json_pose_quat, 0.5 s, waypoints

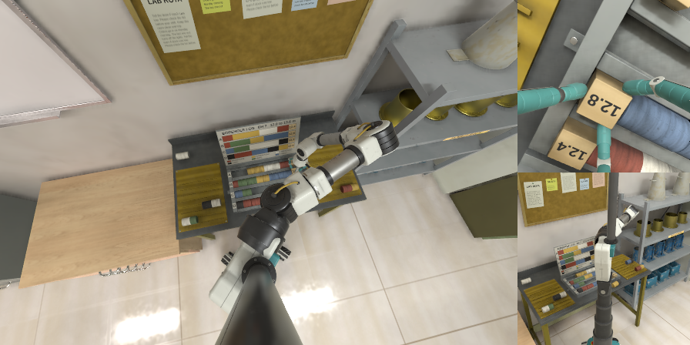R 66 -571 46, 0 1 -100, 71 70 1, 44, tips 0 -26 198, 26 14 199, -25 15 199. Base. Head -57 68. Camera 1 -61 1181, 21 -31 -93, -84 -55 0
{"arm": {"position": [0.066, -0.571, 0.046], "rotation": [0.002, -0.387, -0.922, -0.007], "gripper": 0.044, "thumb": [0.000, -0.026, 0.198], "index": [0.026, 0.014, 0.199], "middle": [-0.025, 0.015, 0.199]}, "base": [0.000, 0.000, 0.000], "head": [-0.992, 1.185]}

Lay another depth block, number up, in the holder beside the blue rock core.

{"arm": {"position": [0.065, -0.571, 0.045], "rotation": [0.000, -0.383, -0.924, 0.000], "gripper": 0.050, "thumb": [0.000, -0.030, 0.198], "index": [0.029, 0.016, 0.199], "middle": [-0.028, 0.016, 0.199]}, "base": [0.000, 0.001, 0.000]}
